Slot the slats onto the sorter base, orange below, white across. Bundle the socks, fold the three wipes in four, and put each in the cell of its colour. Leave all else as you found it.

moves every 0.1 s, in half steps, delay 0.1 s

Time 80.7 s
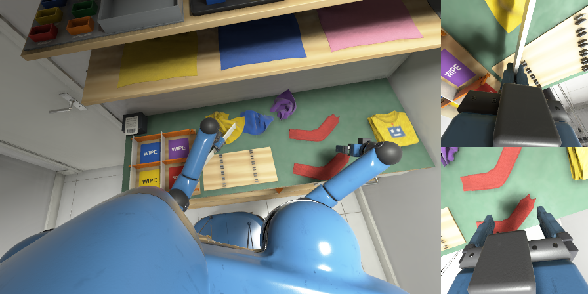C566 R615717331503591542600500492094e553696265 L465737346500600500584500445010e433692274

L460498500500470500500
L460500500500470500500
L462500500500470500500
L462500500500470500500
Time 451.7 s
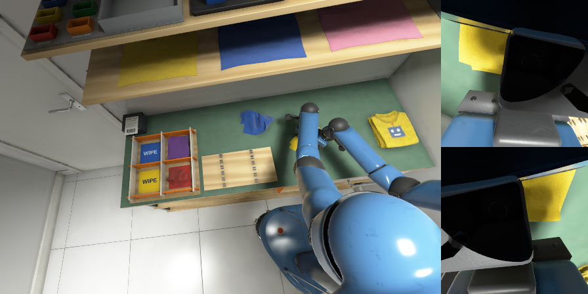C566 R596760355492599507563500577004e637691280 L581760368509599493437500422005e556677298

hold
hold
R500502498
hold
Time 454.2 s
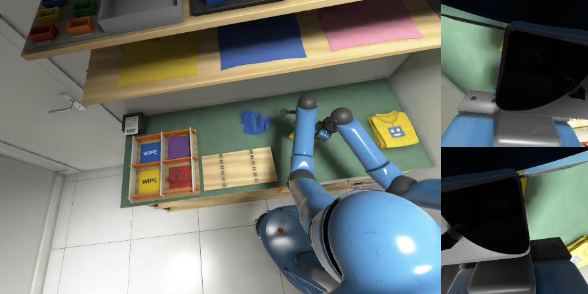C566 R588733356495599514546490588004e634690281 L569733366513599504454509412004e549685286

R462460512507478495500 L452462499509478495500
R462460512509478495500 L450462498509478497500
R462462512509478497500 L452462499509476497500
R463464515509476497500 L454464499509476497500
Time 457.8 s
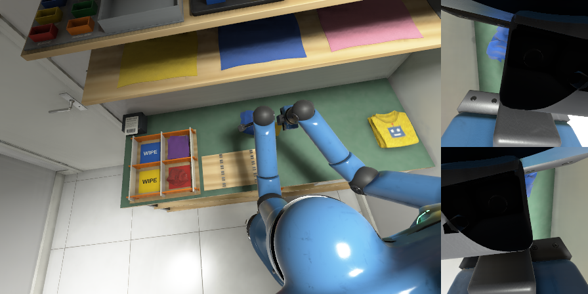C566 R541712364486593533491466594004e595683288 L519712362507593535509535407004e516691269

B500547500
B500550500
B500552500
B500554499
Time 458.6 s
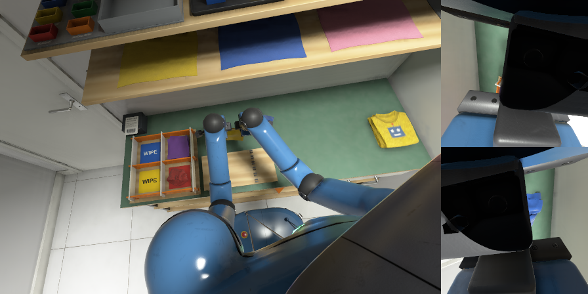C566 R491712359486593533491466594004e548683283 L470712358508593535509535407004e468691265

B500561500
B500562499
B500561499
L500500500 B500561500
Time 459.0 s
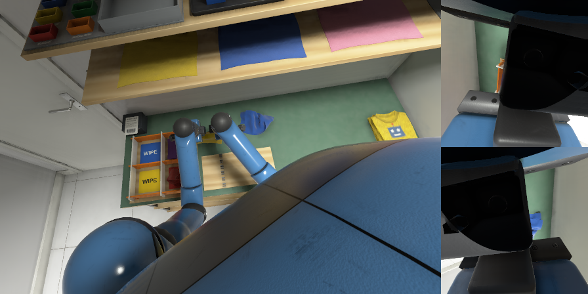C566 R467712357486593533492466594004e521683280 L446712355508593535509535407004e441691262

B500560500
B500559499
B500558500
B500556500
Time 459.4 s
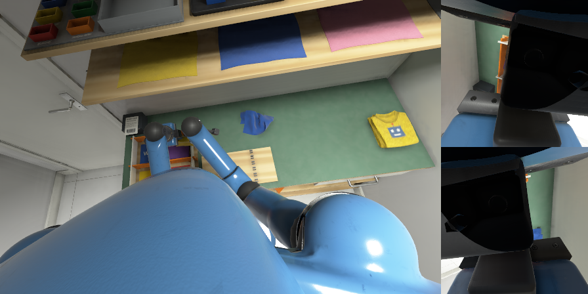C566 R441712355486593533492466594004e495683278 L419712353508593535509535407004e415691260

B500554500
B500552499
B500549499
B500546500
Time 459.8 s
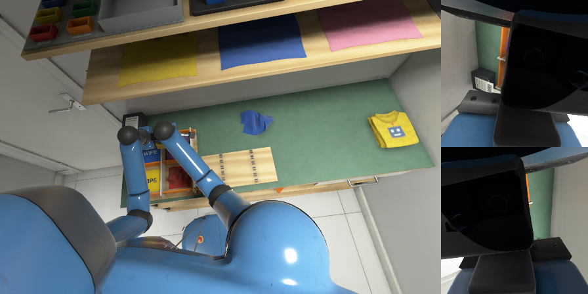C566 R417712352486593533492466594004e472683275 L396712351508593535509535407004e392691258

B500543500
B500539500
B500535500
B500531500
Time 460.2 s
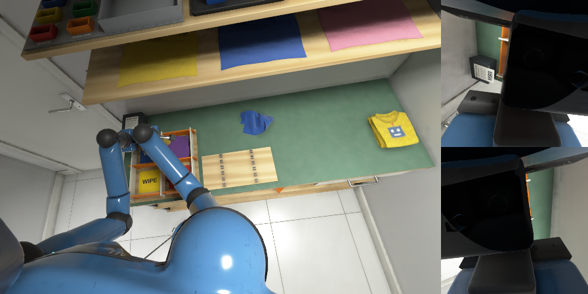C566 R398712351486593533492466594004e454683274 L377712349508593535509534407004e374691256

B500527500
B500523500
B500519500
B500514500
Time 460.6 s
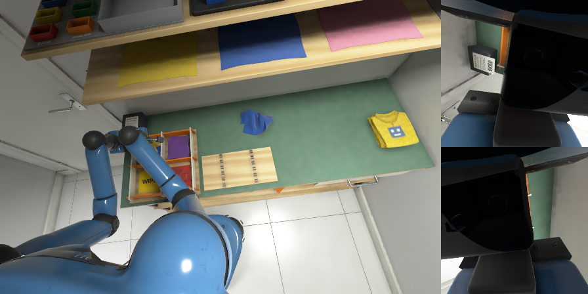C566 R387712350486593533492466594004e443683273 L366712348508593535509535407004e364691255

B500510500
B500505500
hold
hold
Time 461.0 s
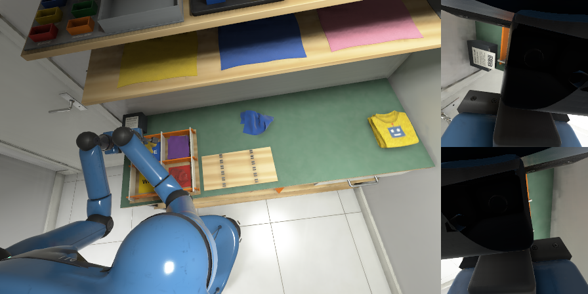C566 R383712349486593533492466594004e441683273 L362712348508593535509535407004e361691255

R502500500500500500500 L502498500500500500500
hold
R500500500
hold
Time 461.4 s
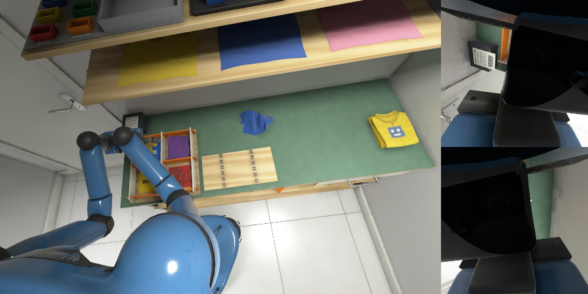C566 R384712349486593533492466594004e441683273 L363712348508593535509535407004e361691255

hold
hold
hold
hold
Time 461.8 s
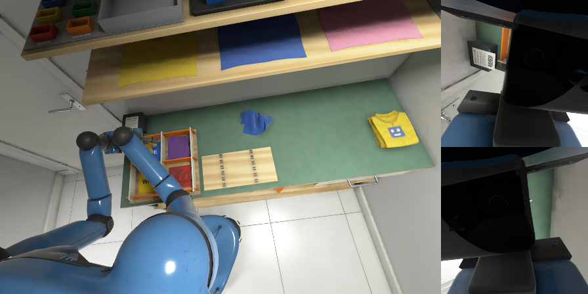C566 R384712349486593533492466594004e441683273 L363712348508593535509534407004e361691255

hold
L498502498
R499504496504500501500 L497506495504500501500
R497512493508500501500 L495512493508500501500
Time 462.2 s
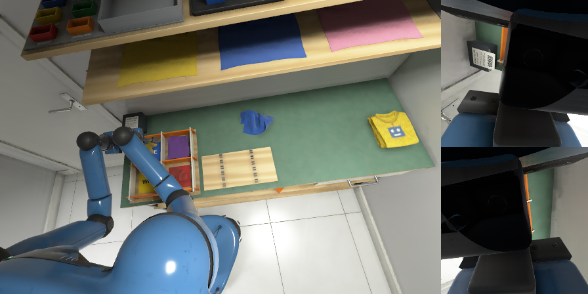C566 R383712349486593534492465593004e441684272 L362713347508593536508535407004e361691254

R494520489512500500500 L492518489512498504500
R492528487516498500500 L490526484516498504500
R494536485516500500500 L491536482516500502500
R494542483514500502500 L493542483514500502500
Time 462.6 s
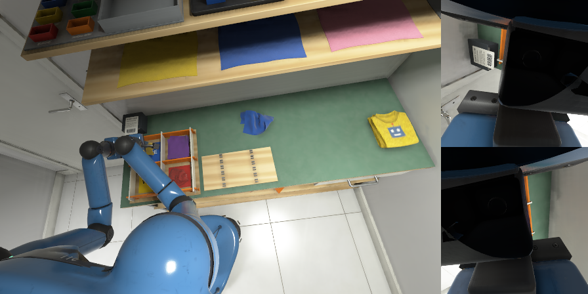C566 R382719347485589543492456589004e444687266 L361719344506589545508544411004e361694243

R499544480512500502500 L497544479512498502500
R502544476508500501500 L500544476508498501500
R505540468504500501500 L501540470504500501500
R506536462 L502536462
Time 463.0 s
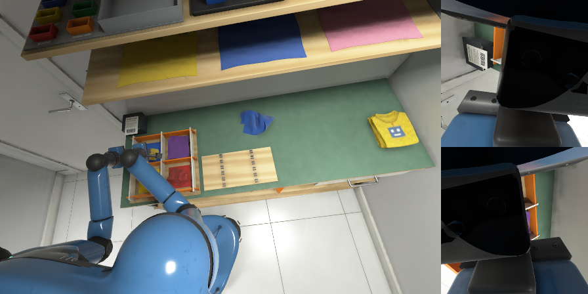C566 R382728341484586548492450586004e449690259 L361728339506586550508549413004e362695232

R504534460 L502534460
R504534458 L502532460
R506534458 L502532460
R506532460 L504532460
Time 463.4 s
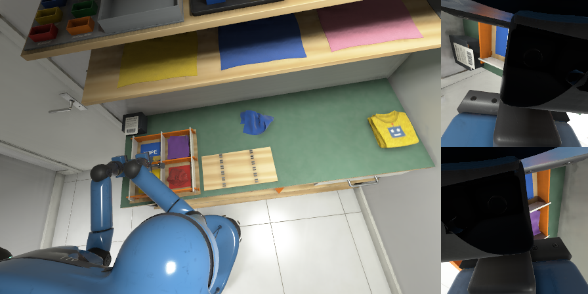C566 R383737331484586548492450586004e453692253 L362736329506586550508550414004e363695222

R504532460 L504534460
R504534458498500498500 L502534458498500500500
R504534458496500499500 L502534458
R506534458496500499500 L502534460498500502500
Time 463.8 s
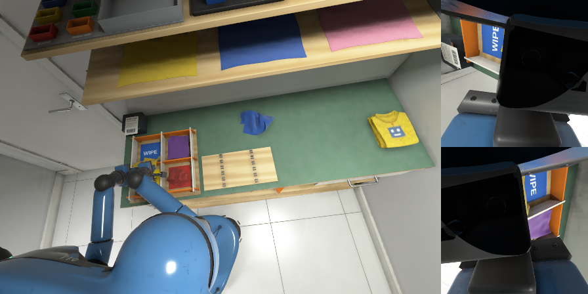C566 R384743324485587547492451587004e457693248 L362743321506587549508549413004e363693213

R504534458 L502532460496500501500
R505534456496500499500 L502530458
R505528454494500499500 L503528454494498499500
R507524453492500499500 L503526452492498499500
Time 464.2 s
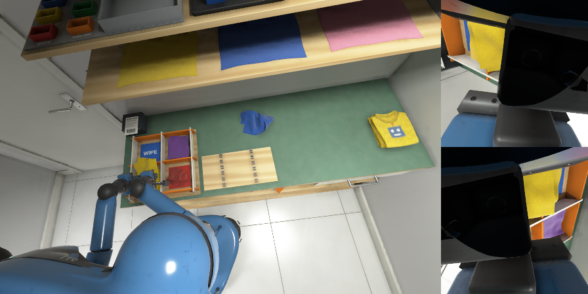C566 R385751313485588544492454589004e460694245 L363751311506589546509545411004e363692205

R505520454492500499500 L503520456492500499500
R506518460492500499500 L504516462494500501500
R505514468494500499500 L503512470496500501500
R503508478496500499500 L501508478496500499500
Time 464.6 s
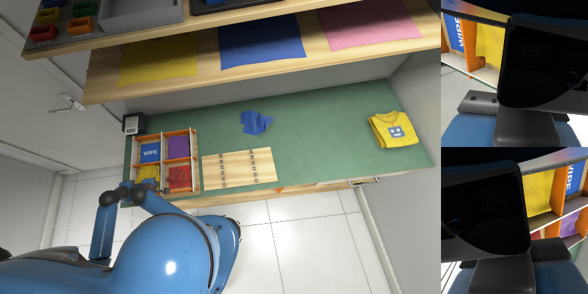C566 R385754305485590540492459591004e463694243 L364754303507590542508542409004e363690200

L500504490
R503502496
hold
hold
hold
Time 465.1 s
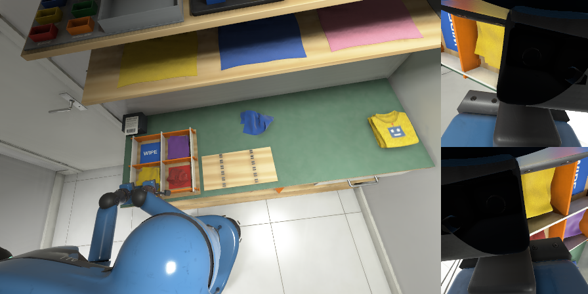C566 R385754305485591540491459591004e464695242 L364754302507591542509541409004e363690199

R502500498500500498511 L498500500500500502510
hold
hold
hold
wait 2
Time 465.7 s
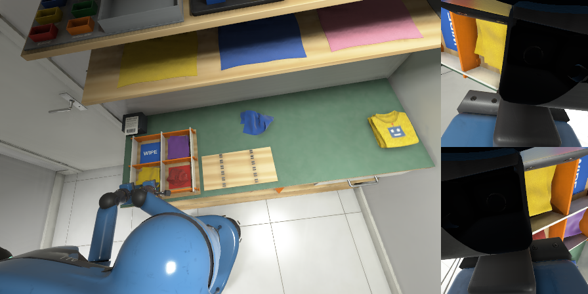C566 R386754304486591540491459591015e464695242 L364754302506591541508541409014e363690199

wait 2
R499486494 L501486494
R500472490 L502472488
R502456484 L502456484
R507440483498500500506 L502440484498500500507
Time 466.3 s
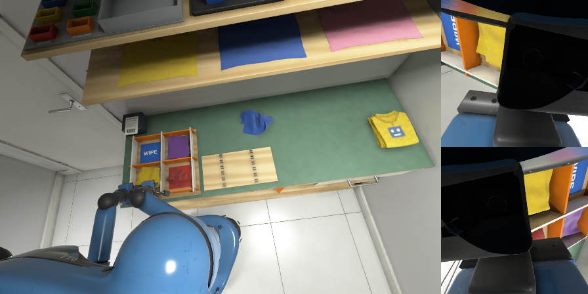C566 R386750303486591540491459591015e465695242 L364750301506591541508541409014e363689196

R510428498494500501500 L503428494492500499500
R514424514488500498510 L502424512488500498511
R524434540488498496500 L507436535488500500500
R533452560491496495514 L514452553487502504504
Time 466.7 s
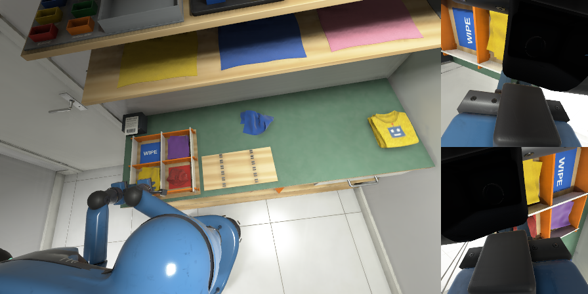C566 R388734303486593534490464593017e463694243 L365734301507593536509536407025e363691203

R542468571491496493500 L521468562489502504500
R545474574493494491503 L523478564491502505503
R545478574495494491500 L523480562491504505500
R545478574495494491504 L525478562491504505503
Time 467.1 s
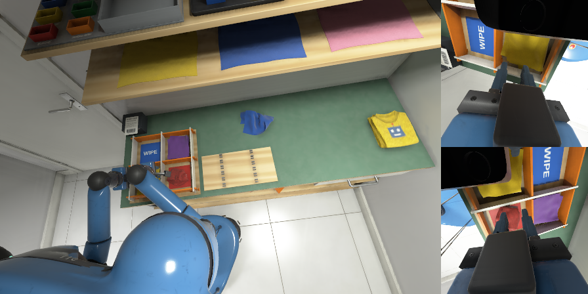C566 R399727321490596528484471594032e458693250 L370727316504596528505528404032e362695224

R545478574495494491500 L525480564491502505500
R545478574495494491503 L525480564491502505504
R545478574495494491500 L523480564491502505500
R545478574495492493500 L525480562491504505500
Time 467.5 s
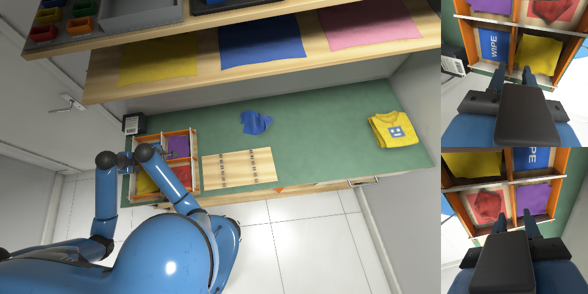C566 R408723336494597524478476595039e454691261 L375723329501598522503522403039e364694244

R548480572495490493500 L527482561491504505500
R552480571497488493504 L531484559491504503504
R555480567497486493500 L536486558492504501500
R557480565497482495500 L540488559492504501500
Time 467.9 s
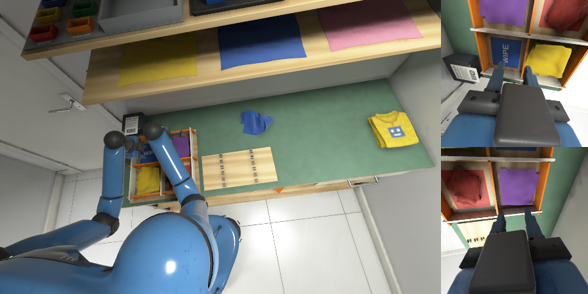C566 R420718353498598519468481593043e453686274 L382720344498599514499514401043e369688262

R557482565497482495500 L542490557490504499500
R559482566499482496504 L542490557490506499504
R559482566499480496500 L542488557490506499500
R557482563497480495500 L540488557492504499500
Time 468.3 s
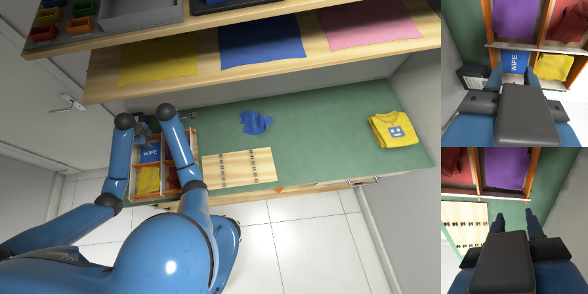C566 R433714368498599516453484587047e456681286 L391718357499600506495506400047e374679278

R552484558497484495500 L537490552494504499500
R545486551498486498500 L532492545494504499500
R533488537500490498500 L523492532494504499500
R523490524500492498500 L515494520
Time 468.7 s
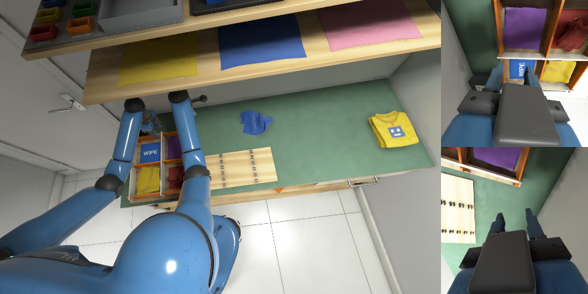C566 R443711380498599514444487582047e459674296 L398716367500600500492500400047e378669290

R510494512 L507496509
R502498502 L502496502500500500500
hold
L500500500
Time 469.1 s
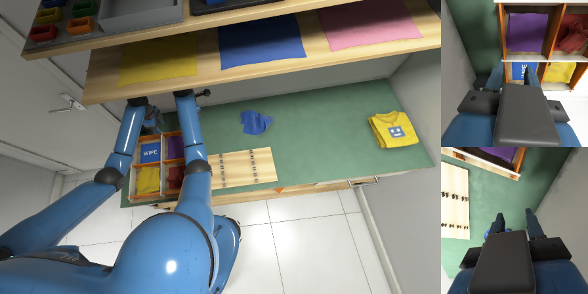C566 R445711381498599514442488581047e459673297 L399715368500600500492500400047e379667292

hold
hold
hold
R494502489500502500500 L491500493500494500500
R485504480500504500497 L484502483500488500503
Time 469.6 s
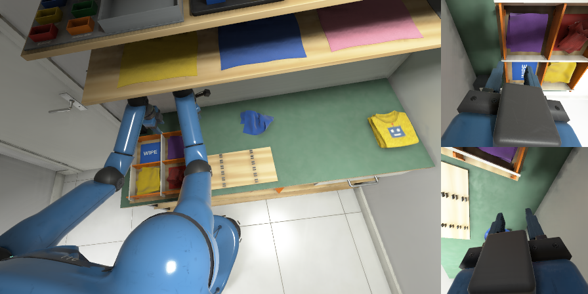C566 R444711380498599514443488581047e459674296 L399716368500600500494500400047e379668291

R477508466498506500500 L474506474500482500500
R470510457498510502500 L464508468500476500504
R463514448498512502496 L457510463500472500500
R458516441498514502492 L454510457500468500500
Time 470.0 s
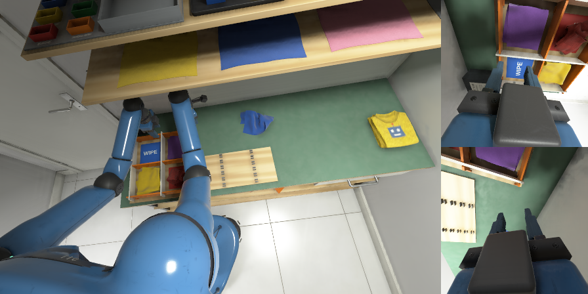C566 R438713371499599513449488585040e457678290 L391717361500600500511500401051e374675285

R459516439498514502500 L452512456500466500500
R459516439498512502495 L452512456500466500500
R459516439498512502500 L452512456500466500500
R459516439496514501496 L450512454500466500504
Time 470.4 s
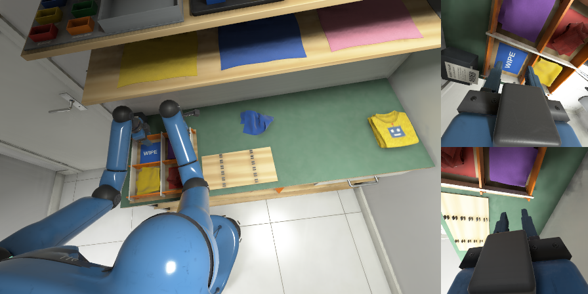C566 R430717360499599512456489589031e455684280 L382720353500600501534501406051e369682275

R457516439496514501500 L450512456498466500500
R457518439498514502496 L452512456498466500505
R459518439498514502500 L454512455500466502500
R459518439498512502496 L454514455500466502500
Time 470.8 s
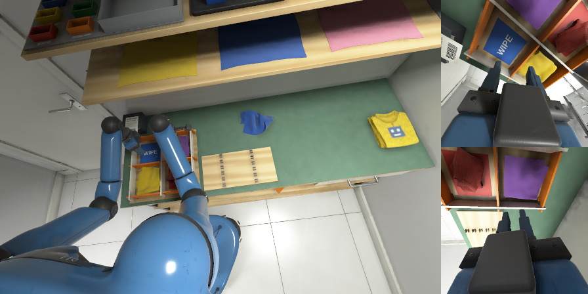C566 R420720346499599510467490594023e454688271 L371722343500600500557500418056e365687265

R456518441498512502500 L458514457500466500500
R456518445496510501497 L464516458500466500500
R457520449495508503500 L469518461500466500500
R457522451495508503497 L473518464498466500503
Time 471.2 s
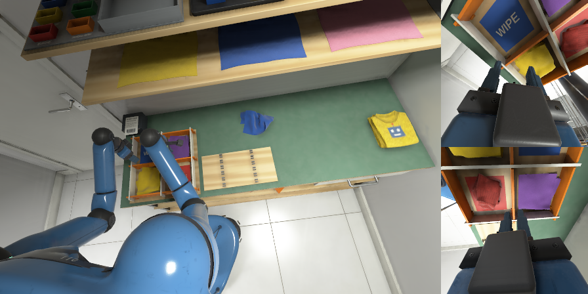C566 R411724333499600508475492596016e453690264 L362726333500600501577500436056e362691256

R457520451495506503500 L477518464498468500500
R457522451496506501497 L479518464500468502500
R455522451496506501500 L479520462500466502500
R455520451495506503500 L479520462500466500500
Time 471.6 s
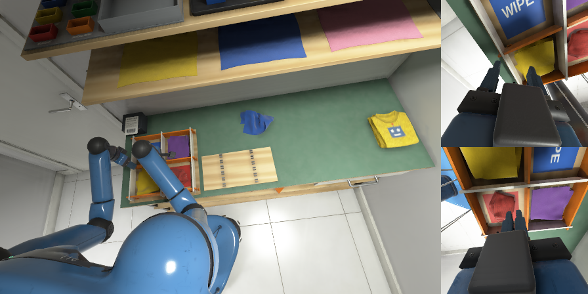C566 R401730322498600505480494598009e452691259 L357730325500600500591500458059e361693247

R457520451495506503500 L477520464500466500500
R457522451495508503500 L477520464500466500500
R455522451495508503500 L477520462500466500500
R457522451496506501491 L479520462500466500500
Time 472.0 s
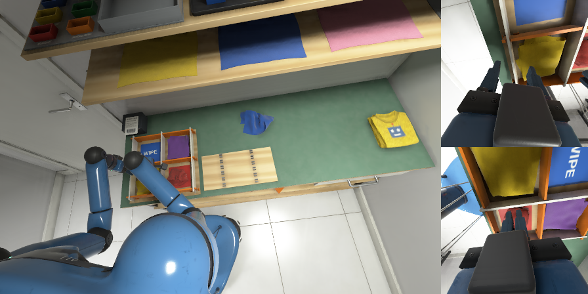C566 R390735310496600502487498599009e450691256 L352735316500600500599500486059e361694239

R460518458496504501500 L481518467500470500500
R465516462497504504500 L484514471500474500500
R476512472498504502500 L489510480500480500500
R485508481498504502500 L492508487500488500500
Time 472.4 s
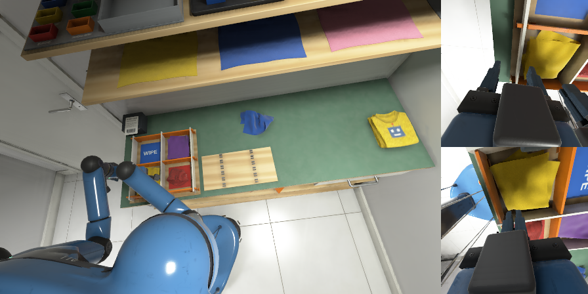C566 R383739302495600500489499599000e449691254 L348738310500600500600500505059e362695233

R491502491 L495504491500494502500
hold
R500500500 L502500500500500500500
hold
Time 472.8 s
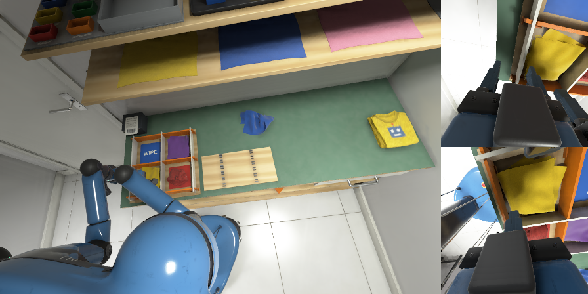C566 R381739300494600499491500600000e449691254 L348739309500600500600500510059e362695231

hold
R503520505500500498500 L500522500
R509542507 L500546502
R511550510500500498500 L500556502
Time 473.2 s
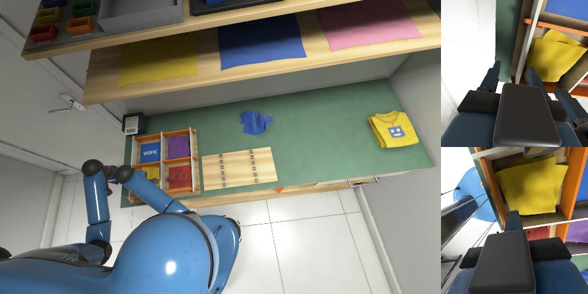C566 R382745302496600499491500600000e449691254 L347746309500600500600500509059e362695231

R511550510 L502554500
R505548507 L502554500
R504546503 L500550500
R502528500 L500530500
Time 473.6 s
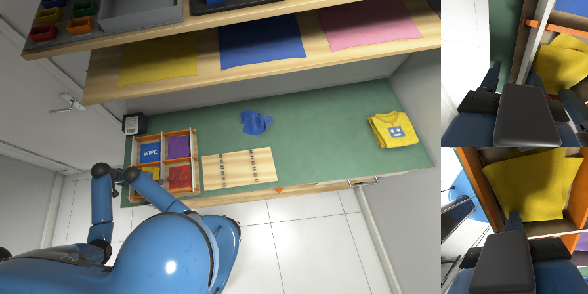C566 R383756303496600500491500600000e449691255 L348757309500600500600500509059e362695231

hold
hold
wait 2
L498500500
L498502500
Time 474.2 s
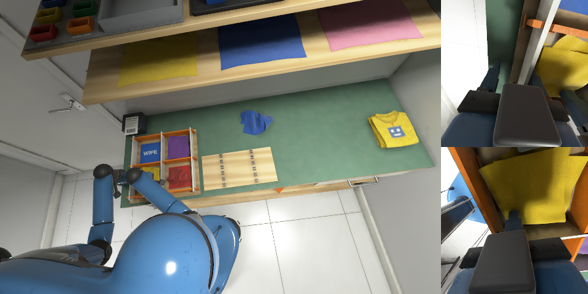C566 R383755303496600500491500600000e449691255 L348758309500600500600500509059e362695231

L498504500
hold
L500504500
hold
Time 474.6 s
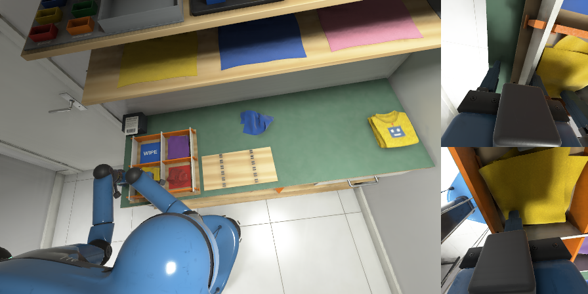C566 R383755303496600500491500600000e449691255 L347758309500600501600500509059e362695231

R500504498 L500502502
L499502510
L498502516
L497502518
L497502518
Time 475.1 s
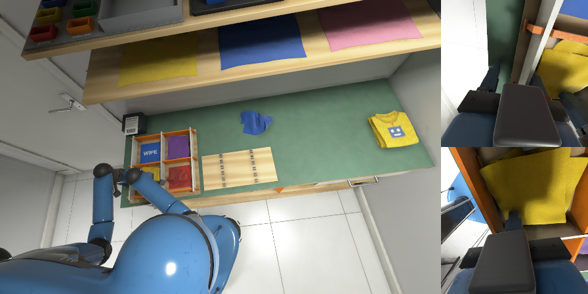C566 R383755303496600500491500600000e449691255 L347758311500600500600500509059e361695233

L499502518
L499502518
L497502518
L498502516
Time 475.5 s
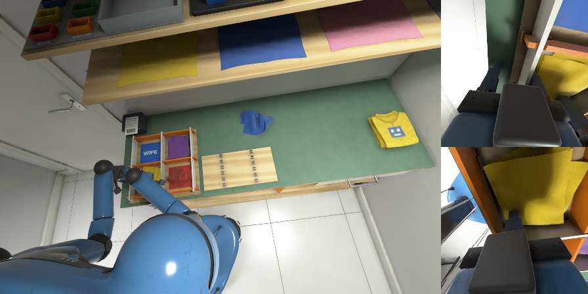C566 R383755303495600500491500600000e449691255 L347758315500600500600500509059e361694237

L497502518
L497502518
L497502518
L498502514
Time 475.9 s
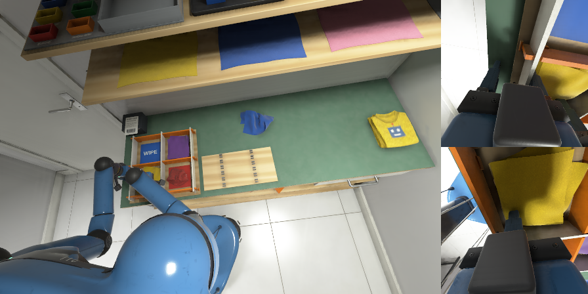C566 R383755303495600500491500600000e449691255 L346758319500600500600500509059e360694241

hold
L500502502
hold
hold
R502492500 L500488502
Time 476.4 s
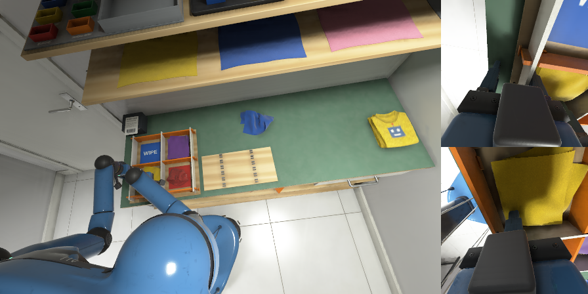C566 R383755303496600500491500600000e449691255 L346758320500600500600500509059e360694241

R502476500 L500472502
R500456500 L500454500
R500440500 L502438500
R505430505 L506426503500502500500
